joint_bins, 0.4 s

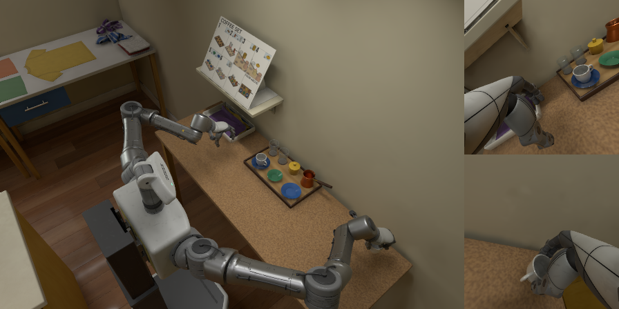R joints 82 79 -99 93 55 -50 83, 736 -524 92, 6 -4 -100, 86 -50 7, 46, tips 13 19 134, 26 80 135, 7 82 135, -11 46 60. L joints 49 83 -53 135 45 -69 74, 588 316 128, 10 1 -99, -99 -1 -10, 71, tips 11 -7 134, 25 -94 136, 7 -94 136, -11 -44 72. Torso joints 652. Base. Camera -116 -690 1360, 40 54 -74, 79 -61 -1

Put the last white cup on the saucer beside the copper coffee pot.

126 137 131 147 125 151 99 78 128 128 128 128 128 128 128 128 128 128 128 128 128 128 128 128 128 128 128 174 128 128 128 128 128 128 128 128 128 128 128 128 128 128 128 128
